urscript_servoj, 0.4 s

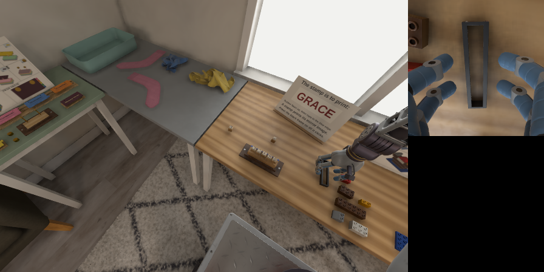R joints 6 54 109 1 17 -107, 750 -50 31, 0 0 -100, -19 98 0, 50, tips 18 -33 147, 18 33 147, -18 33 146, -18 -33 146. Torso joints 491. Base. Camera 228 231 691, 47 32 -82, 57 -82 0
servoj([0.0992, 0.9367, 1.9081, 0.0097, 0.2971, -1.8708])
rq_move(153)
set_thumb([0.018, -0.033, 0.147])
set_index([0.018, 0.033, 0.147])
set_middle([-0.018, 0.033, 0.146])
set_ring([-0.018, -0.033, 0.146])
set_torso([0.491])
set_base([0.000, 0.000, 0.0000])

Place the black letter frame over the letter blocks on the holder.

servoj([0.0990, 0.9641, 1.8993, 0.0104, 0.2769, -1.8715])
rq_move(218)
set_thumb([0.018, -0.015, 0.147])
set_index([0.018, 0.016, 0.147])
set_middle([-0.018, 0.016, 0.146])
set_ring([-0.018, -0.016, 0.146])
set_base([0.000, 0.000, -0.0001])
